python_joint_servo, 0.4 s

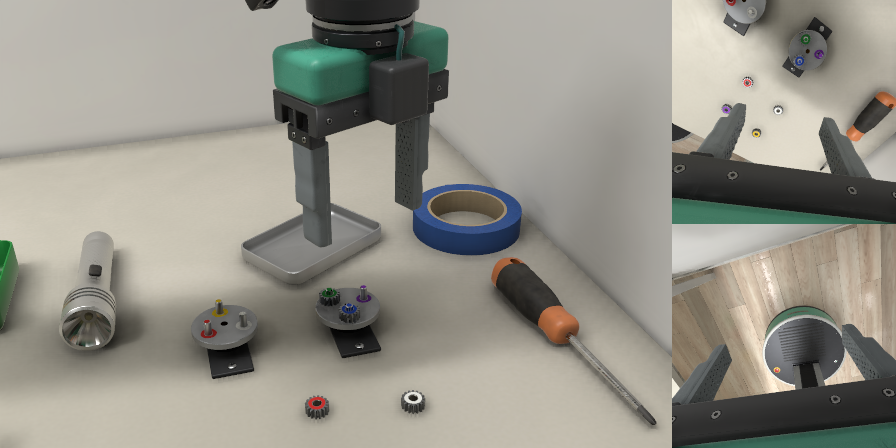R joints 109 11 -88 82 -72 98 -107, 577 41 305, 0 0 -100, 0 -100 0, 110. L joints 29 108 -40 102 103 -78 -61, 396 653 145, -1 -1 -100, 88 48 -1, 73. Torso joints 568. Camera 308 195 389, 13 87 -48, 99 -16 -3
right.servo_j([1.899, 0.187, -1.532, 1.424, -1.264, 1.712, -1.876])
right.gripper.move(0.110)
left.servo_j([0.507, 1.877, -0.696, 1.779, 1.806, -1.360, -1.064])
left.gripper.move(0.073)
torso.move(0.568)

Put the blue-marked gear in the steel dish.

right.servo_j([1.899, 0.186, -1.533, 1.424, -1.264, 1.713, -1.877])
left.servo_j([0.520, 1.877, -0.809, 1.750, 1.795, -1.266, -1.351])
left.gripper.move(0.070)
